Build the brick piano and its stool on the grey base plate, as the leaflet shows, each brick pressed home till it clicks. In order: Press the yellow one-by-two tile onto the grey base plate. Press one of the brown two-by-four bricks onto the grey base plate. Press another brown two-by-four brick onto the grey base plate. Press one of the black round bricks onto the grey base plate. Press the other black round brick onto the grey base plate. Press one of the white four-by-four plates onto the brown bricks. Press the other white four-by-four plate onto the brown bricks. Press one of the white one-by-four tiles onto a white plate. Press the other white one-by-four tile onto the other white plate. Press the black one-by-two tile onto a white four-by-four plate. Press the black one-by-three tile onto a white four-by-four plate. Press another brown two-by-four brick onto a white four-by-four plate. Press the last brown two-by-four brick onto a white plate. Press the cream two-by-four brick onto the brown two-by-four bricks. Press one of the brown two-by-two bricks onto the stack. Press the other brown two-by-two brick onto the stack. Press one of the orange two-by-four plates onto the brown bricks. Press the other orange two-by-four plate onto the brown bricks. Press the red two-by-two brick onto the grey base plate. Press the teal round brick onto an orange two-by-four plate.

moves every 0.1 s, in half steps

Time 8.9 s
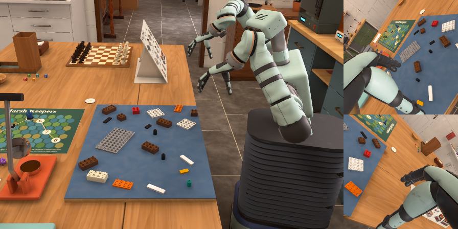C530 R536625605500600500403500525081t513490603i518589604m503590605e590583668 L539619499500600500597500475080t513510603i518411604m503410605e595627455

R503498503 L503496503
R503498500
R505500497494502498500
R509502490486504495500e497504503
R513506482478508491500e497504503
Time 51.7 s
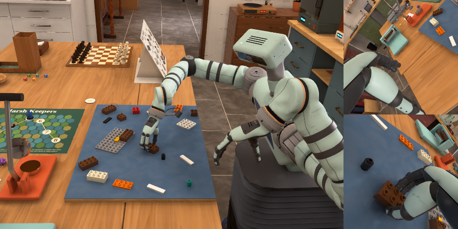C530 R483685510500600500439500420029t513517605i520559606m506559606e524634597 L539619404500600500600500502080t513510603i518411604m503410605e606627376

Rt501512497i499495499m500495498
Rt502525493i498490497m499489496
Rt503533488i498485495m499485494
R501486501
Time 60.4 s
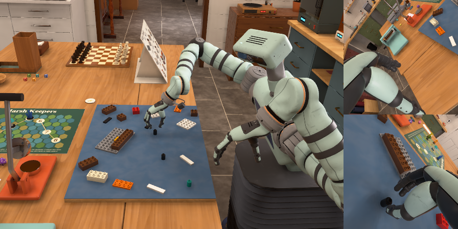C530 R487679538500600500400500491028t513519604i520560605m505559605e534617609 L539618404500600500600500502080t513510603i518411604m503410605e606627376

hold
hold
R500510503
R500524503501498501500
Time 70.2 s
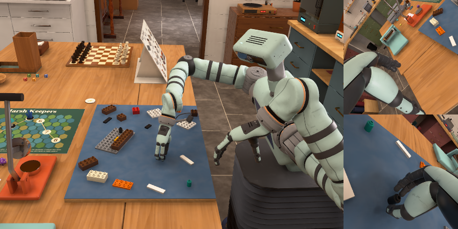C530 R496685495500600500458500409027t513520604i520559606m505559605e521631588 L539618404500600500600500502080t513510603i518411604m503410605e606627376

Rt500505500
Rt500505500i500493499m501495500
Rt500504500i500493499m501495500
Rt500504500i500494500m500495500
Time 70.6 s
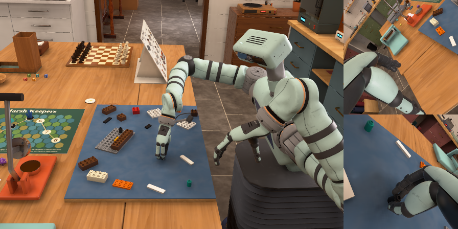C530 R496685495500600500458500409013t513526605i520550605m506552605e521631588 L539618404500600500600500502080t513510603i518411604m503410605e606627376

Rt500502500i500495500m500495500
Rt500499500i500501500m500495500
hold
Rt501508498i499495499m500498499
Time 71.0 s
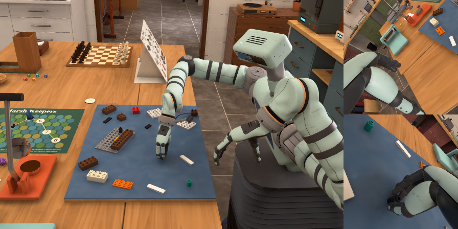C530 R495685495500600500458500409012t513524605i520549606m506548606e521631588 L539619404500600500600500502080t513510603i518411604m503410605e606627376

Rt501514496i499492498m499497497
Rt500510498i499494499m499499499
R501494501t501510497i499495498m500497498
R501476501t501510497i498494498m500496498
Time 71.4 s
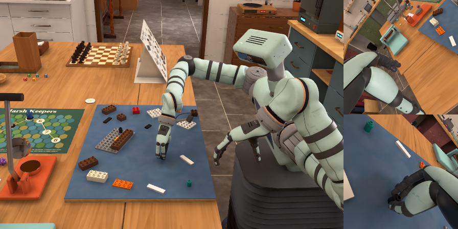C530 R495684495500600500458500409009t512527604i520548606m505549605e521631588 L539619404500600500600500502080t513510603i518411604m503410605e606627376

R500454503t502511497
R485434508500504500500i499493497
R464428513499510499500
R436444521499518499500
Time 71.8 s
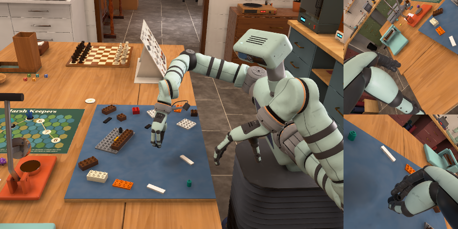C530 R489671497501600500453500411008t512527604i521547605m505549605e522624588 L539618404500600500600500502080t513510603i518411604m503410605e606627376

R412466529500522500500
R403480531500524503500i498493498
R400490531500526503500t502513496m500495498
R398496533499526501500t502514495i497492497m500494497
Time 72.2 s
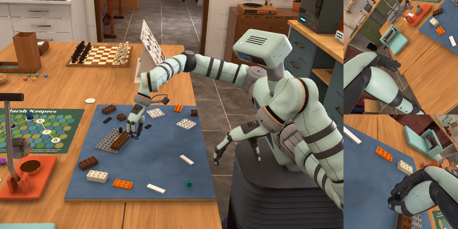C530 R467668503501600499438500422008t513527604i521547606m506549605e521625585 L539619404500600500600500502080t513510603i518411604m503410605e606627376

R400502531500526503500t502515495i497491497e489512458
R400510531500526503500e488516447
R404516530500526503500
R424534526500522503500
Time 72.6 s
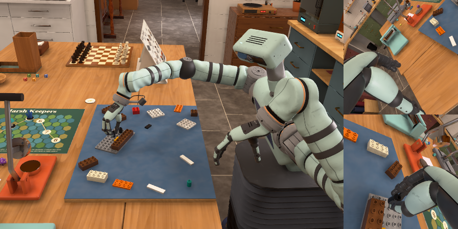C530 R445671510501600499424500435008t512528604i520548606m506549605e519628574 L539619404500600500600500502080t513510603i518411604m503410605e606627376

R444548520500516503500
R471548512
R493538505
R503520503t502512496i498492496m499495498
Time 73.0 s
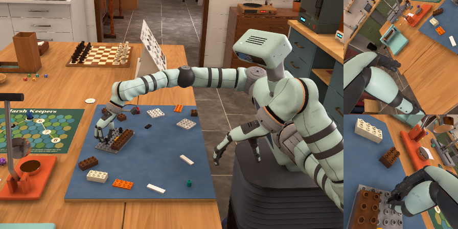C530 R439681512501600499421500439008t512527604i520548606m506549605e518635568 L539619404500600500600500502080t513510603i518411604m503410605e606627376

R504504501t502510497i499493497m499496499
R504500501501500501500
hold
Rm500496498
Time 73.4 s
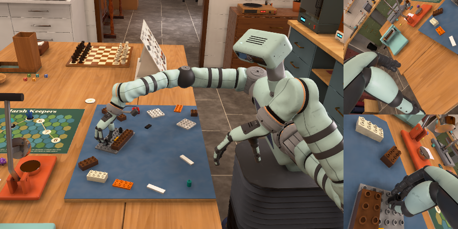C530 R439681511500600500421500439008t513527604i521548606m505549605e518636568 L539619404500600500600500502080t513510603i518411604m503410605e606627376

R506500502496500502500
R507504504492500503500
R507504504493500502500
hold
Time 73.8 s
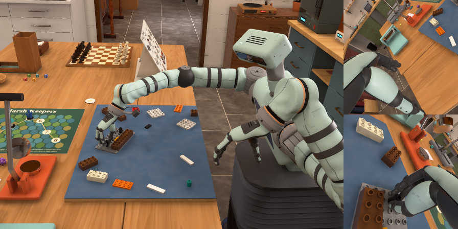C530 R440682512499600496421496439008t513527604i521548606m505549605e518637572 L539618404500600500600500502080t513510603i518411604m503410605e606627376

R504498501
R503500500
R503500503
R503500503
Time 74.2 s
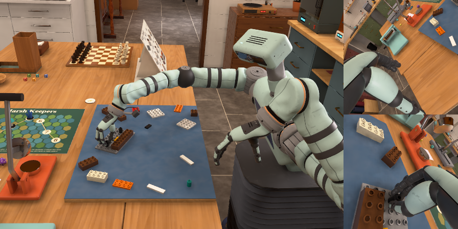C530 R440683511499600496421496439008t513527604i521548606m505548605e518637571 L539618404500600500600500502080t513510603i518411604m503410605e606627376

R503502503
R503504503t502511497i498492497
R503506503t502513496i498491497
R503508503t503514495i497490496m500495498
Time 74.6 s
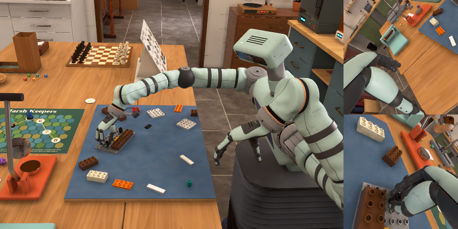C530 R440684511499600496421496439008t513527604i521547605m505548605e518637571 L539619404500600500600500502080t513510603i518411604m503410605e606627376

R503508503t503515495
R503508503
hold
hold
R503504503
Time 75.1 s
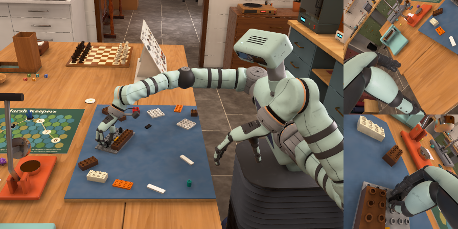C530 R440684511499600496421496439008t513528604i520547605m505549605e518638571 L539619404500600500600500502080t513510603i518411604m503410605e606627376

R503500503
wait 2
R504500501t502511497i499493498m500496499
Rt501504499i500497499m500499499
R503498503t500499500i500501500m500501500
Rt500499500m500501500
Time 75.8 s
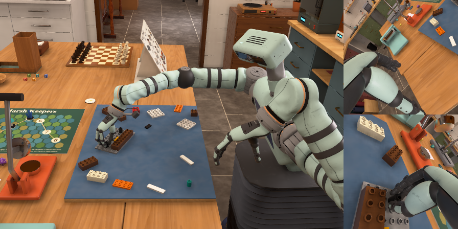C530 R440684512499600496421497439010t513526604i521549606m505550605e518638571 L539619404500600500600500502080t513510603i518411604m503410605e606627376

R504496501t500498500i499502500m500502500
R504494501t500498500i499502500m500503500
R503484503t500494500i500507500m500507500
R503474503i500507500
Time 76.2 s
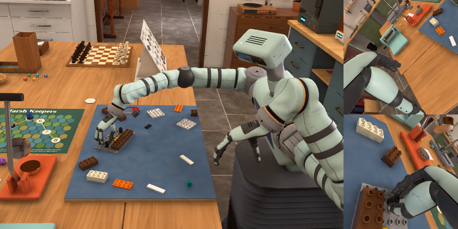C530 R440682512499600496421497439019t512522604i520553606m505555605e518637571 L539618404500600500600500502080t513510603i518411604m503410605e606627376

R504470501t500498500m500504500
R504470501
R503480503
R503492503
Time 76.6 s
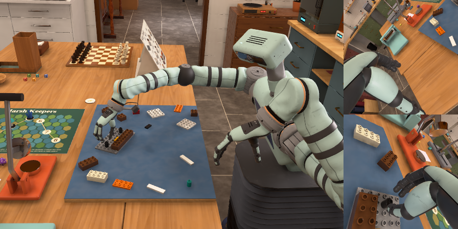C530 R440678511499600496421497439023t513521604i520557606m505557605e518635571 L539619404500600500600500502080t513510603i518411604m503410605e606627376

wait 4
R506496502
hold
hold
hold
Rt500499500i500502500
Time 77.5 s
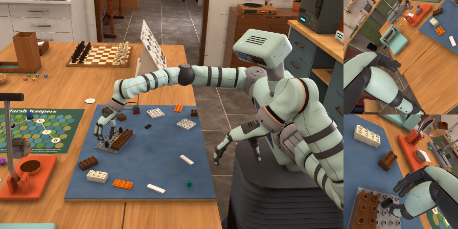C530 R440677511499600496421497439023t513521604i520557606m505557605e518635572 L539619404500600500600500502080t513510603i518411604m503410605e606627376

Rt500492501i499510501m499494497
Rt500481501i497521501m499484482
Rt500475500i494527499m500480466
Rt500476498i494521497m500487464
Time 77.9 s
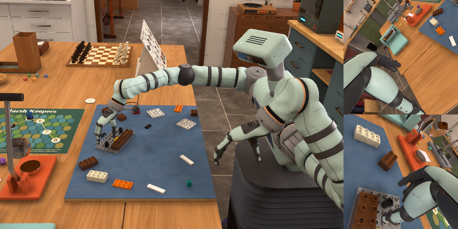C530 R440677511499600496421497439046t512501606i516581606m504538579e518635572 L539619404500600500600500502080t513510603i518411604m503410605e606627376

Ri496512497m501496476
Rt500492498
hold
Rm500500499
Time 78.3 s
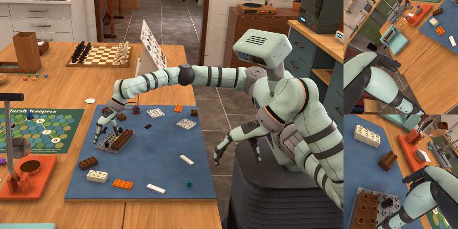C530 R440677511499600496421497439060t512490603i513589604m505537563e518635572 L539619404500600500600500502080t513510603i518411604m503410605e606627376

R509490508t500504501i499496501
R515476519499502499500t501509502i500496501m500500499
R526468540497504497500t500503501i500499500e507474549
R542468564496504496500i500499500
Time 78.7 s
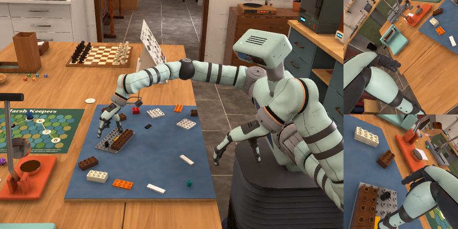C530 R444673517500600494420496440054t513495605i513586605m505537562e519631579 L539619404500600500600500502080t513510603i518411604m503410605e606627376

R554474580496504496500
R559482590495506493500
R560486591495506493500
R560490591495506493500
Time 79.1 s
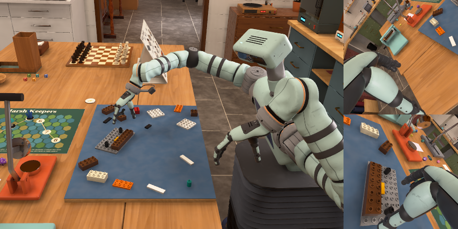C530 R457670537502600491417496444055t512494604i513585605m505537562e527626602 L539618404500600500600500502080t513510603i518411604m503410605e606627376

R560494591495506493500
R560496591495506493500
R562500593494506492500e566488573
R560502591494506492500e566492564
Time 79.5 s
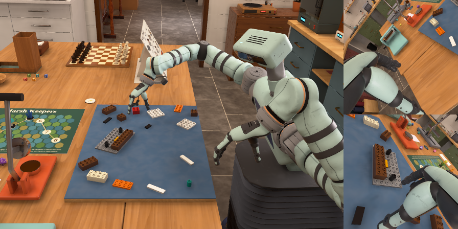C530 R470669556505599486414497449055t512494604i513585605m505537562e542624621 L539618404500600500600500502080t513510603i518411604m503410605e606627376

R560504591497506492500e571496558
R560512591497504492500
R557514586495504493500
R553524579495506493500
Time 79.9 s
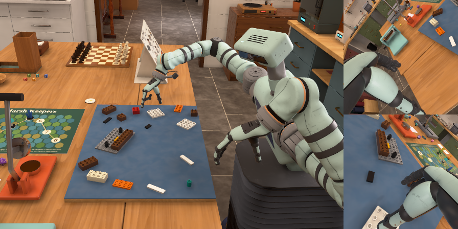C530 R483673575509598483412500453055t512494604i513585605m505537562e559623634 L539618404500600500600500502080t513510603i518411604m503410605e606627376

R537530560
R520536531
R508528512500500497500
R503512503
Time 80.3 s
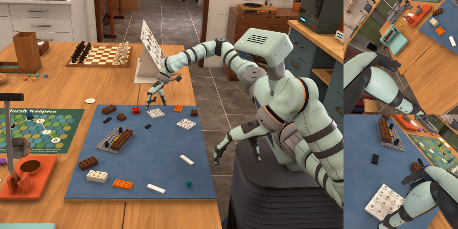C530 R487680582511598481411501454055t512494604i513585605m505537562e565624637 L539618404500600500600500502080t513510603i518411604m503410605e606627376

hold
hold
hold
hold
hold
